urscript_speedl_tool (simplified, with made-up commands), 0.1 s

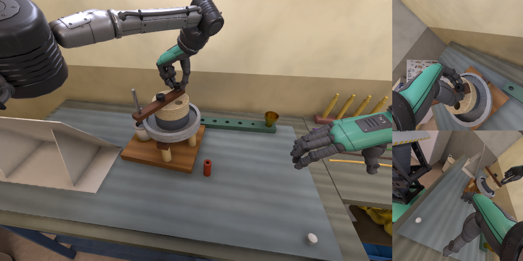R 290 323 222, 0 100 0, -99 0 13, 96, tips 15 -27 114, 21 120 115, 4 120 116, -13 121 113, -28 117 92. L -63 273 506, 0 100 0, 88 0 -48, 19, tips 15 -27 124, 24 -62 125, 6 -61 124, -10 -43 56, -22 -42 51. Base. Head 8 38. Camera 539, -1 68 73, 100 1 0

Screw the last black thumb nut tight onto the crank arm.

right: speedl(in_tool([0.000, 0.000, 0.000, 0.00, 0.00, 0.00]), a=5)
right: rq_move(0)
right: set_thumb([0.000, 0.000, 0.000])
right: set_index([0.000, 0.000, 0.000])
right: set_middle([0.000, 0.000, 0.000])
right: set_ring([0.000, 0.000, 0.000])
right: set_little([0.000, 0.000, 0.000])
left: speedl(in_tool([0.006, -0.008, -0.001, 0.01, 0.00, 1.32]), a=5)
left: rq_move(244)
left: set_thumb([0.000, 0.000, 0.000])
left: set_index([0.000, 0.000, 0.000])
left: set_middle([0.000, 0.000, 0.000])
left: set_ring([0.000, 0.000, 0.000])
left: set_little([0.000, 0.000, 0.000])
set_base([0.000, 0.000, 0.00])
set_head([0.00, 0.00])
